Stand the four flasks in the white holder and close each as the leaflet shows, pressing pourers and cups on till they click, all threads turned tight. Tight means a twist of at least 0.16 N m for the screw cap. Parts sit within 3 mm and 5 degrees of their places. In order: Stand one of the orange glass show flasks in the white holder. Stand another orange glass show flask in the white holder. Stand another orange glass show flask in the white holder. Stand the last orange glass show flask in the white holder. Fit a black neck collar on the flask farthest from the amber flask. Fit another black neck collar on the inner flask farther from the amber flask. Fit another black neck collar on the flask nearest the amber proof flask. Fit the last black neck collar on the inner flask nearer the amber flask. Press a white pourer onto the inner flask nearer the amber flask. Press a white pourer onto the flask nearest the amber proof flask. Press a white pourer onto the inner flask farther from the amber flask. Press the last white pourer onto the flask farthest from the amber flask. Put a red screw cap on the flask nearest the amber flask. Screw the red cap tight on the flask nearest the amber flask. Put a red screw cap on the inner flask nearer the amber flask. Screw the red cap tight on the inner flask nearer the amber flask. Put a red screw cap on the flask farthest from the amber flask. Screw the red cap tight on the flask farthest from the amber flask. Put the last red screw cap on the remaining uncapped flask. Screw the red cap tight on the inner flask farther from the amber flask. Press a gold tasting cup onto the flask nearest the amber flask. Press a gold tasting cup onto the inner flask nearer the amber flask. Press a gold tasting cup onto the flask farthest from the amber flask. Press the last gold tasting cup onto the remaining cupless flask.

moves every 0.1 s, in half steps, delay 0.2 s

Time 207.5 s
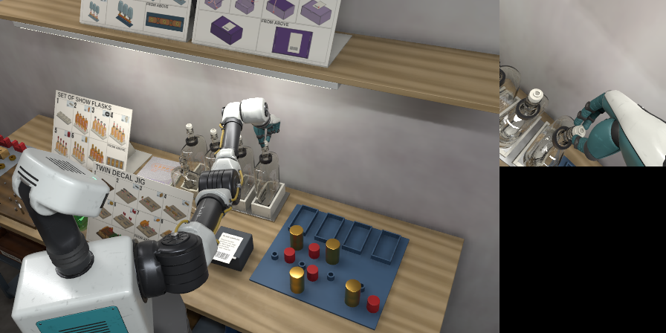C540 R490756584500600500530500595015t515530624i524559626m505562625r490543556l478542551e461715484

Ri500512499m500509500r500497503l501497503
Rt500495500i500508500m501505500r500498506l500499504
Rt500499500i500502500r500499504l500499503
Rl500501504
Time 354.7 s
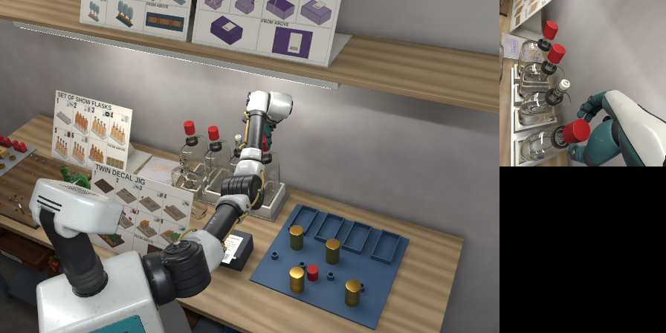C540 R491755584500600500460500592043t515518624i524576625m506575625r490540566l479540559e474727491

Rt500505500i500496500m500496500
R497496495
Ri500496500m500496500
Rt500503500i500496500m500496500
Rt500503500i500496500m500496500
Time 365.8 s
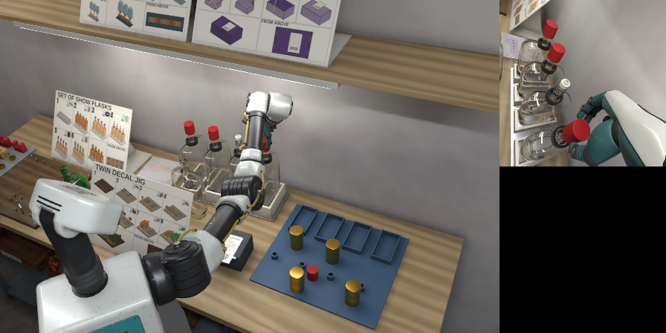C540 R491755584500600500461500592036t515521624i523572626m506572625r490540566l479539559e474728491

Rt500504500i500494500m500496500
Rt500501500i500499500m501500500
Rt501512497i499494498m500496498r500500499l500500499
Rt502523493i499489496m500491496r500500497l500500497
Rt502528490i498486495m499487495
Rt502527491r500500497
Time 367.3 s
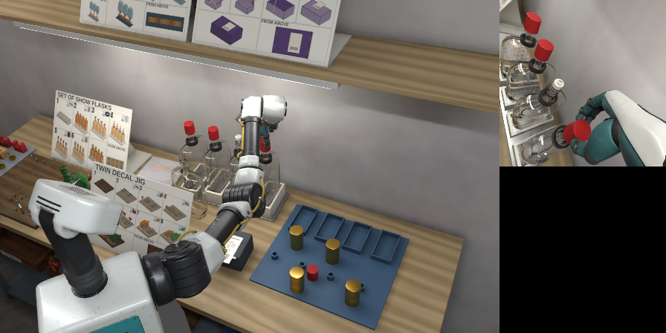C540 R491755584500600500484500599027t515525624i524567625m506569625r490541558l479540553e475733489

R496502498500596500500r499501499l500501499
R498502497500598500500
R498502497499598498500
R497500495499588498500
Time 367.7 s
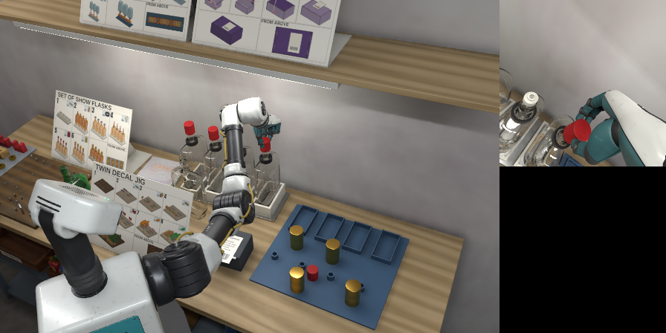C540 R491756584499600500547500588027t515525624i524567625m506569625r490542556l478542551e467740489

R497500495499568498500
R499502494499554498500
R499502494500548500500
R497500495500540500500
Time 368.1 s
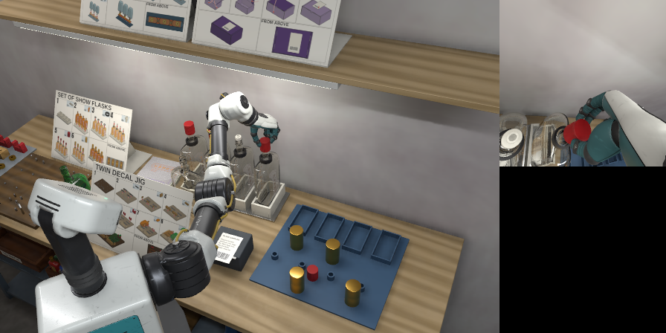C540 R491756584500600500586500550027t514525624i524567625m506569625r490542556l478542551e455732494

R497500495499524498500
hold
hold
hold
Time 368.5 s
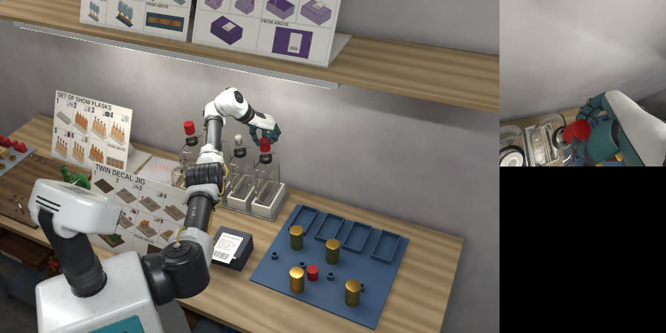C540 R491756584500600500595500530027t514525624i524567625m506569625r490542556l478542551e450720498

R499498494t503517496i499491498m500492498r500501500
R497496495t500503500i500499500m500499500r500501500
R497496495t500498500i500502500m500502500r500499500
R499496494500498500500t500497500i500504500m500504500r500499500
R499496494500484500500t500493500i500507500m500507500r500499501l500499501
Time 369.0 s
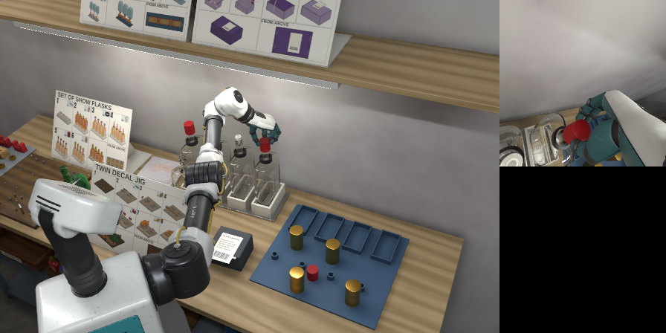C540 R491755584500600500596500530031t514523625i524569625m506570625r490542556l478542551e450719498

R499496494500466500500i500506500r500498503
R499496494500456500500m500503500r500499506l501498505
R499494494500454500500t501499500l500499503
R499494494501442502500r500500503l501499506
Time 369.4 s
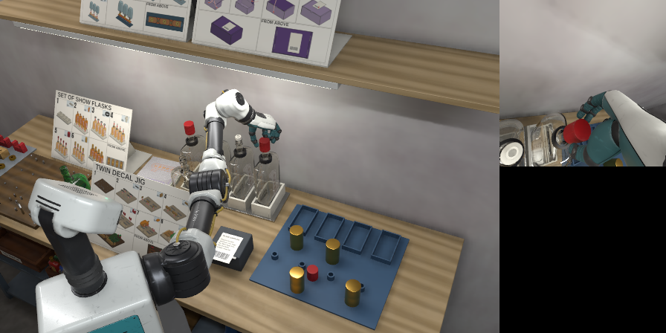C540 R490756584500600500590500544043t514518625i524575625m506576625r490540558l478541552e452726496

R500494496501424502500r500500502
R500496496500410500500t500501500r500500502l501499504
R498496497500406500500r500500502
R498496497501404502500r500500502
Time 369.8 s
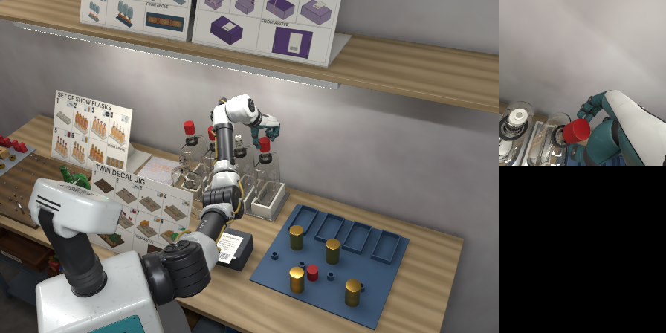C540 R491756584500600499562500578044t515517624i524576625m506576625r490540563l479539558e460737492

R499494498501406502500r500500502
R499494498501408502500
R499494498501412502500
R500494496501430502500
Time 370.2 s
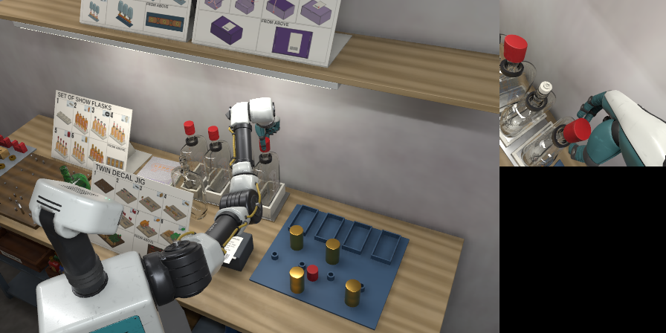C540 R491756584501600499501501600043t515518625i524576625m506576625r490540566l479539559e472738488

R498494497501462502500
R497496495501488502500
R497496495
hold
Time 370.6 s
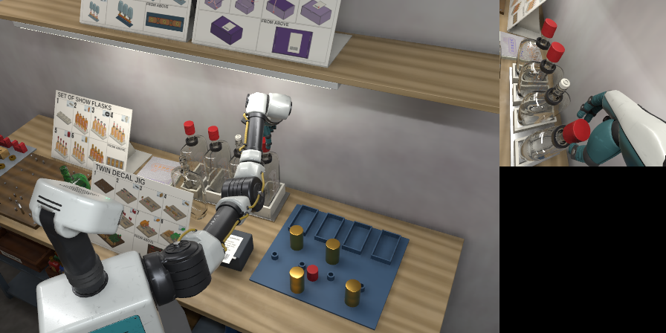C540 R491756584500600500462501593043t515518625i524576625m506576625r490540566l479539560e474728491

Rt500505500i500495500m500495500
hold
Rt500505500i500495500m500495500
Rt500505500i500495500m500495500
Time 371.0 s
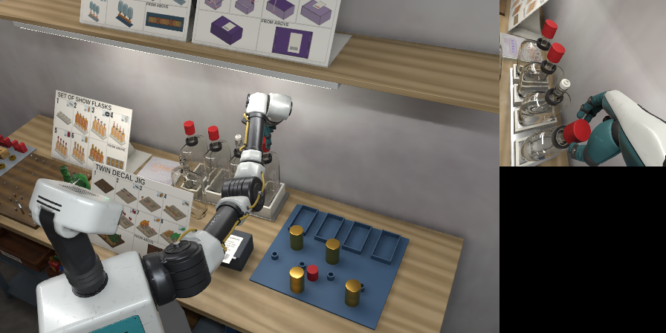C540 R491756584500600500462500593038t515520625i524573625m506574625r490540566l479539560e475728491

Ri500495500m500495500
Rt500499500i500495500m500495500
Rt501510498i499496499m500496499r500500499l500500499
Rt502521494i498492497m500492496r500500497l500500498
Rt503531490i498488496m500489495l501500497
Rm500488495r500500497
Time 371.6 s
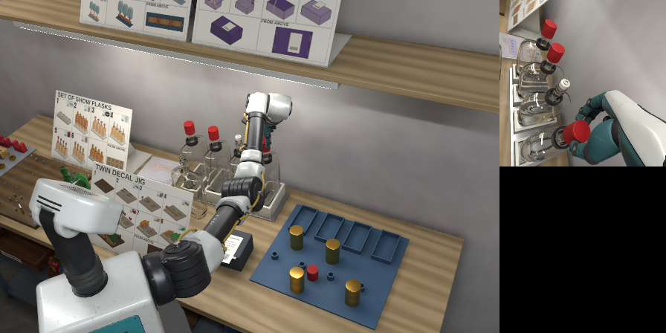C540 R491755584500600500462500593030t515523625i524568626m506568626r490540565l479539559e475728491

Ri498486496m500487495r500500497l501501497
R500498496i498486496r500500497
R500500496500504500500r500500497l500500498
R500500496500530500500t502528490r500501497l500500498
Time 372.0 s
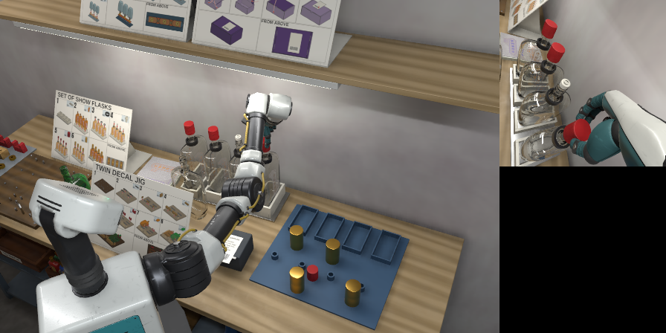C540 R491756584500600500462500593028t516525624i524568625m506568625r490540562l479539556e475728491

R500500496500564500500
R497500495500584500500m499486495r500501498l500501498
R497500495500588500500
R496502498500588500500
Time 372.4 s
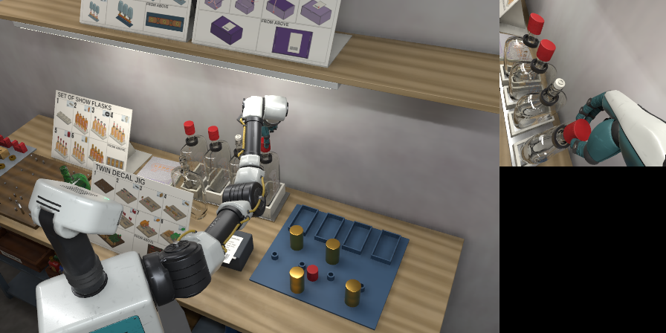C540 R491756584500600500482500598028t515525624i524568625m506568625r490541558l479540553e475734489

R496500498499586498500r499501499l500501499
R498500497499560498500
hold
Rt508528491r500501499l500501499
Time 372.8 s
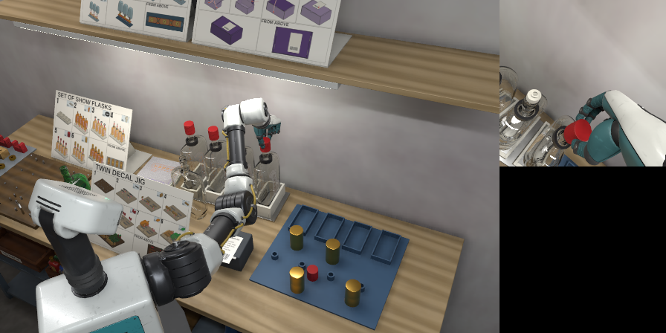C540 R490756584499600500541500591027t513525624i524567625m506569625r490541557l479541552e467740489

R501500495500502500500
hold
hold
R498500497497516499500t510528491m500485494r500501500
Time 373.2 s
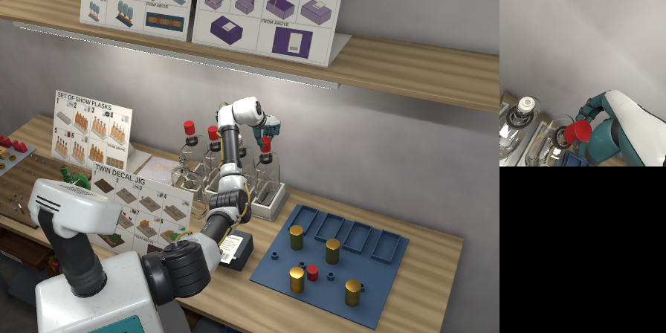C540 R491756584500600501550500586027t511526624i524566625m506569625r490542556l478542551e465740490

R498500497497532499500
R497500495500540500500
R499500494500540500500
R499500494500528500500t511528491m499484494
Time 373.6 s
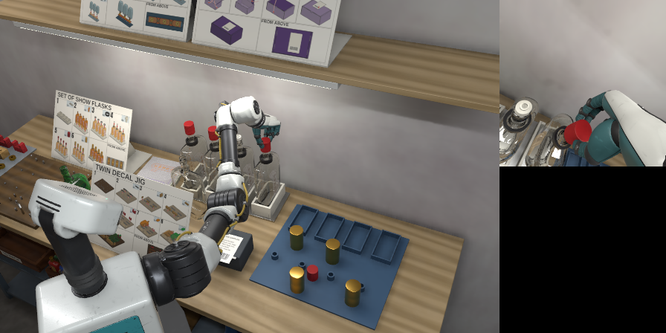C540 R491756584500600500559500581027t511525624i524566625m507569625r490543556l478542551e463739491

hold
Rt513528491
hold
hold
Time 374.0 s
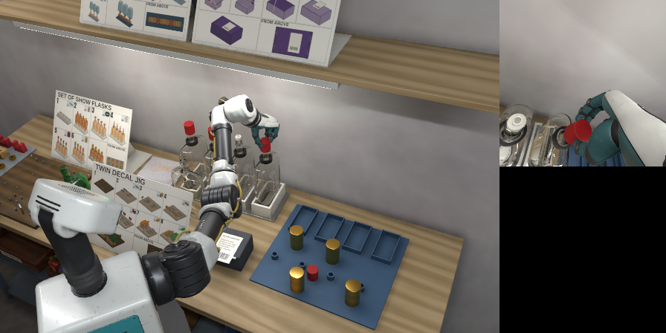C540 R491756584500600501572499569027t511526624i524566625m507569625r490543556l478542551e459737492

R498500497498510501500
R498500497498518501500t513529490
hold
R499500494499508498500
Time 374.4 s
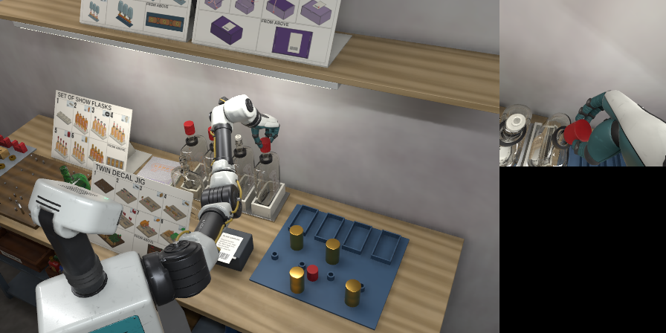C540 R491756584500600500574500568027t512525624i524566625m507569625r490543556l478542551e459736493

hold
Rt514529490
hold
R499500494500508500500
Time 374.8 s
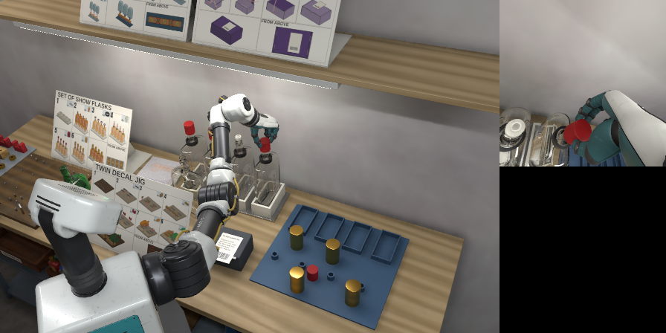C540 R490756584500600500577500564027t512526624i525566625m507569625r490543556l478542551e457735493

R499500494500516500500t515529490
R499500494500518500500
hold
Rt516529489
hold
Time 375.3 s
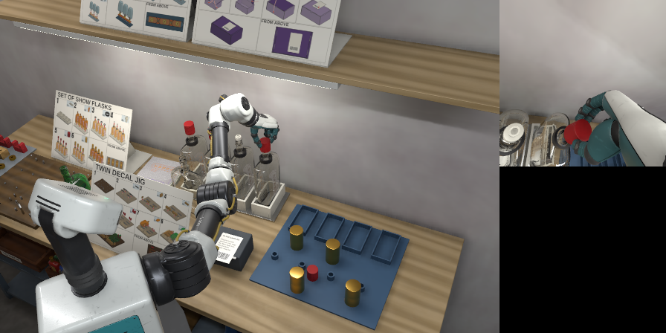C540 R490756584500600501581499558027t512526624i525566625m507569625r490543556l478542551e456734494

hold
R499496494498488501500t509515496i498494498m499491497
R500494496498474501500t499500500i500499500m500499500
R501494495500480500500t499498500i500502500m500502500
R499494494500492500500t499496500i500504500m500504500
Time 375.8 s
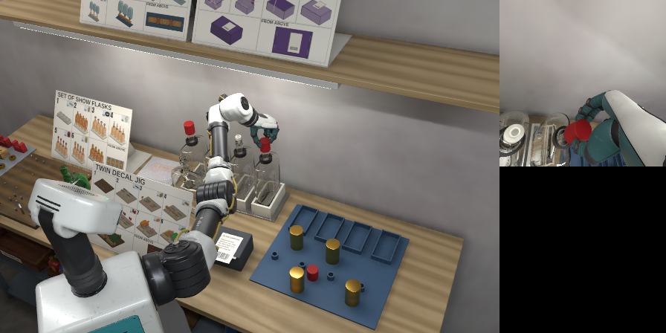C540 R490756584500600500580500560027t513526624i525566625m507569625r490543556l478542551e457734494

R497494495t500490500i500511500m500510500r500499502l500499501
Rt502490500i499512500m500511500r500500504l501497503
Rt502494500i499508500m500505500r500499504l500498504
Rt502499500i499502500m500499500r500498506l501499506
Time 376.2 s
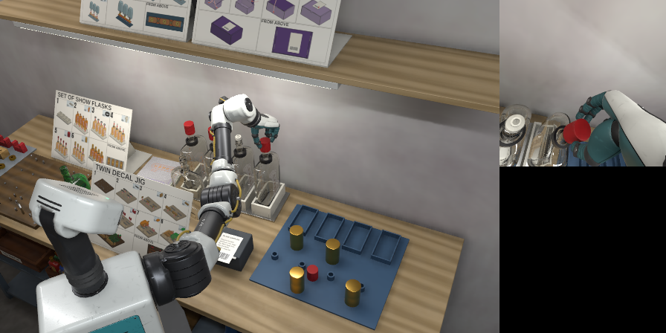C540 R491756584500600500574500568038t512520624i525572625m506574625r490543556l478542551e459736493

Rr500498505l501499505
Rr500499504
R500494496r500500502l500500502
R500478496r500500502
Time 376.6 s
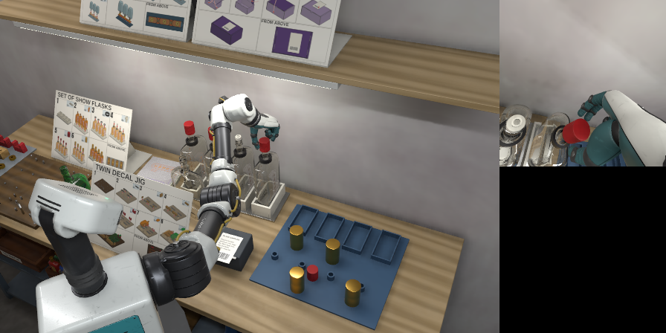C540 R491756584500600500574500567049t514515624i524579625m507578626r490540564l479539558e458736493

R499460494
R493440485500502500500
R485434472
R474458448500502500500
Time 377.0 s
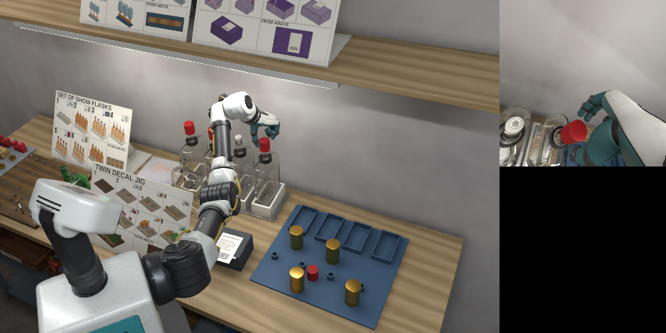C540 R491752584500600500574500567048t515515624i524579625m507578626r490540566l478539559e458734493

R465494430500502500500
R464534421
R468558424
R472574430498498501500
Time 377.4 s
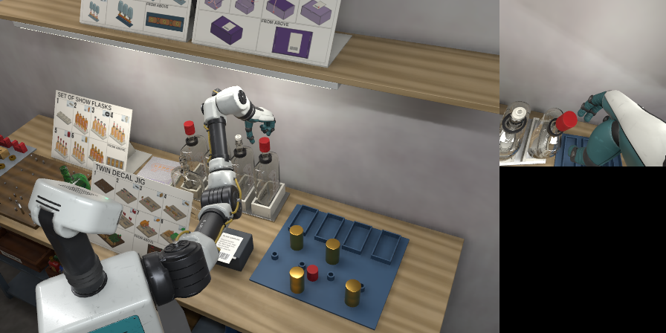C540 R486745575500600500575500566048t515515624i524579625m507578626r490540566l478539559e460740491

R478574441
R485556455498498501500
R490536471
R492518484
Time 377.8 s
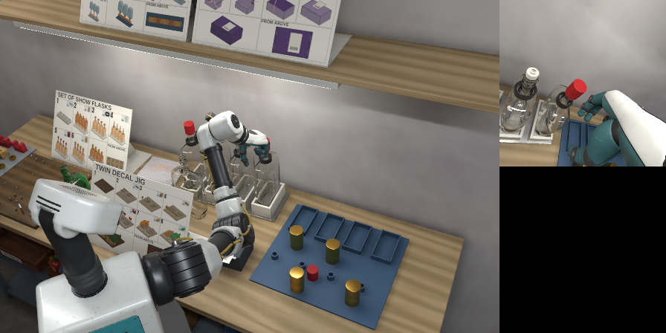C540 R481758562500600501574499567048t515515624i524579625m507578626r490540566l478539559e467757480

R497508490
R497500495
hold
hold
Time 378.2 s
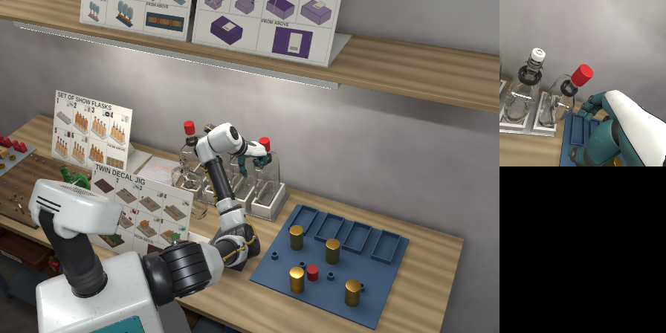C540 R480764558500600500574500567048t515515624i524579625m507578626r490540566l478539559e469761475

hold
hold
R499496498
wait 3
R499492498
R499478498e503482498
R498460497e503462498
R498442497e501446497
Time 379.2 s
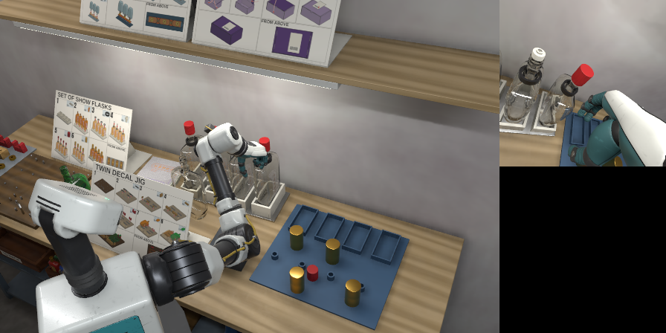C540 R480764558500600500574500567048t515515624i524579625m507578626r490540566l478539559e469761476

R498440497e500444500
R498446497e502450499
R499452498e502454499
R499462498e504458495
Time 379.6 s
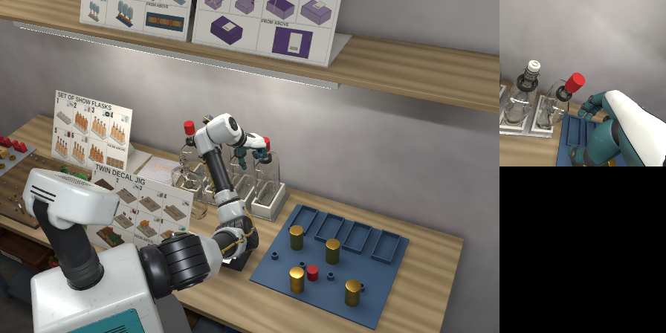C540 R480754558500600500574500567048t515515624i524579625m507578626r490540566l478539559e468752476

R499474498e505466492
R498488497
hold
hold
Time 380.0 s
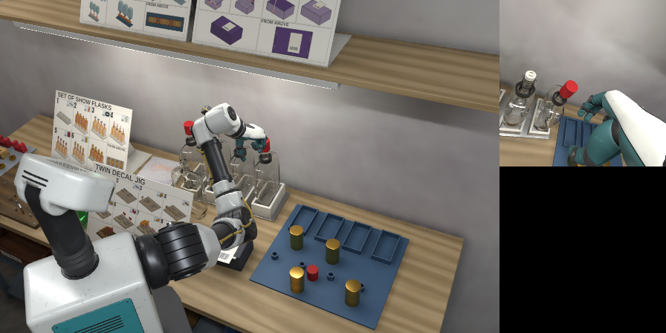C540 R480746558500600500574500567048t515515624i524579625m507578626r490540566l478539559e468743475

hold
hold
R507504484502504499500t500501500m500499500
R519518470500510500500i500499500
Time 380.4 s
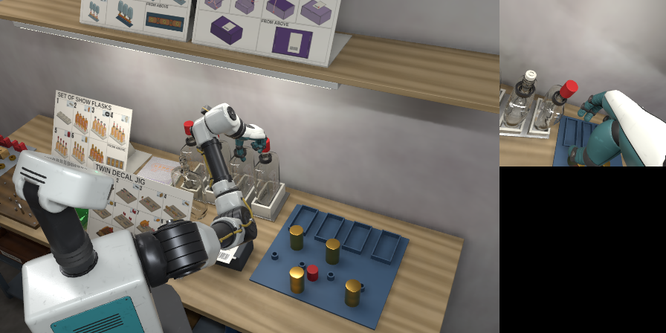C540 R480747558500600500574500567048t515515624i524579625m507578626r490540566l478539559e468743475

R533538450500516500500
R542548438500520500500
R548556429500524500500m500501500
R550558428500526500500
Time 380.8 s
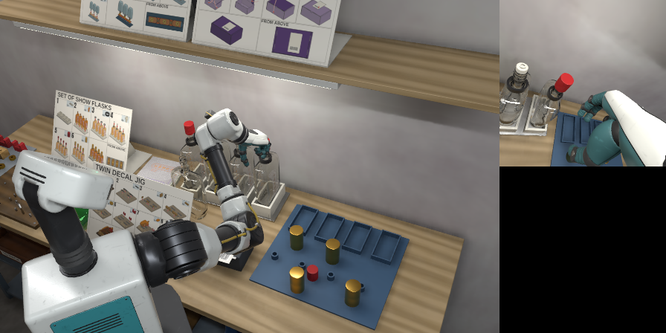C540 R483751553500600500578500562047t515516624i524578625m506577626r490540566l478539559e474746470

R549560426500528500500
R548562425500528500500
R548562425498528501500
R547562427498530501500
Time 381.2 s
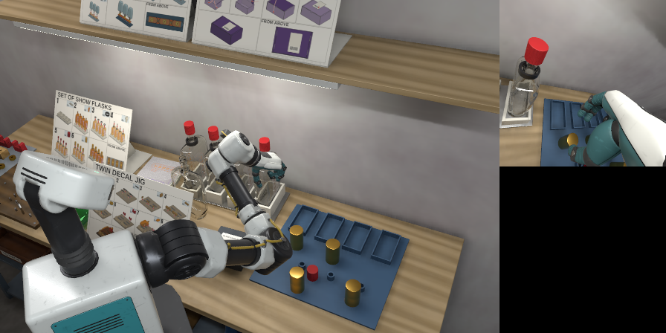C540 R493763539500600500588500548047t515516624i524578625m507578626r490540566l478539559e492747455

R547562430500532500500
R547562430500532500500
R546566428500532500500
R544566429498532501500
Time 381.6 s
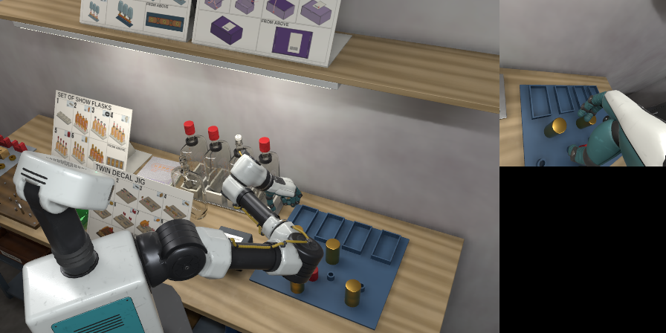C540 R503777525500600500596500529047t515516624i524578625m507578626r490540566l478539559e510736442

R545568431498534501500
R546566433500534500500
R544564434500534500500
R540558439500530500500
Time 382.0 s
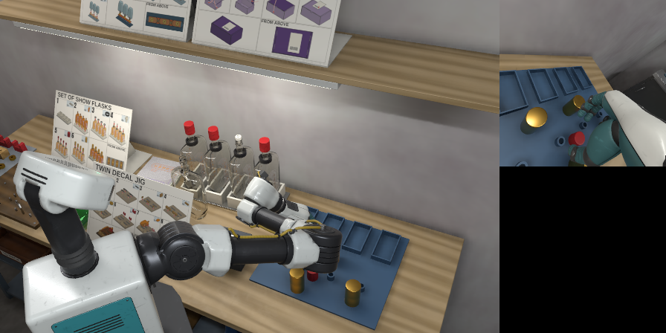C540 R513791510500600500600500507047t515516624i524578625m507578626r490540566l478539559e520722437

R528544453500522500500
R517526471499514498500
R509512483499508498500
R504504491
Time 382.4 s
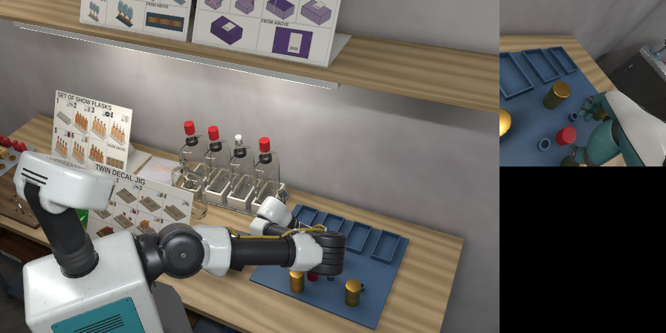C540 R522804498500600501599500485047t515516624i524578625m507578626r490540566l478539559e521722431

R501500497500502500500
hold
hold
hold
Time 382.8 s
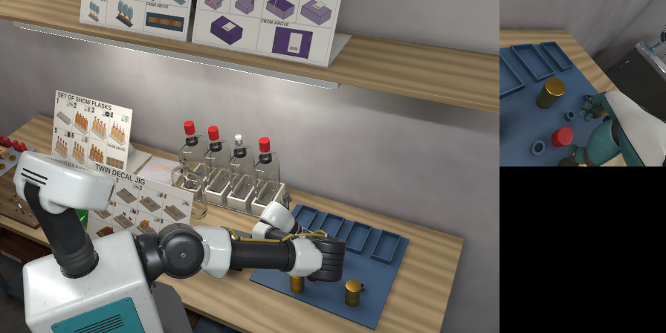C540 R523806496500600500598500482047t515516624i524578625m507578626r490540566l478539559e521723430

hold
hold
R497496502
hold
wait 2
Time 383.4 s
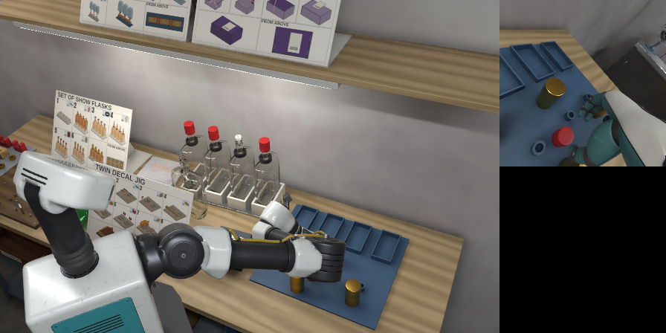C540 R523806496500600500598500482047t515516624i524578625m507578626r490540566l478539559e520724430

R500512500
R500532500
R497550499
R497556499
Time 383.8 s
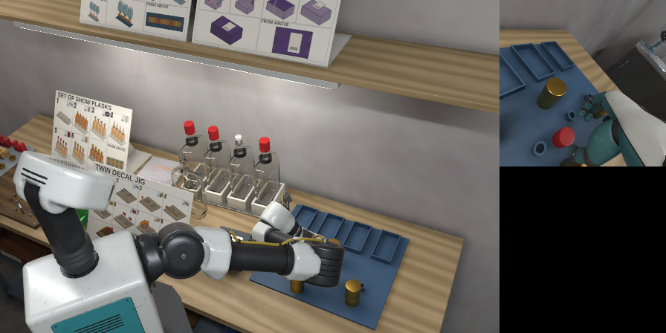C540 R523808497500600500598500482047t515516624i524578625m507578626r490540566l478539559e520726429

R497550499
R497536499
R497518499
hold
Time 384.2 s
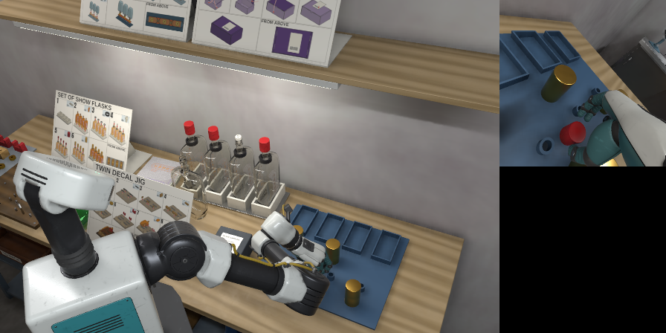C540 R523818496500600500598500482047t515516624i524578625m507578626r490540566l478539559e509744424

hold
R498496501
hold
Rt500505500i500495500m500495500
R497498499
R497500499i500495500m500495500
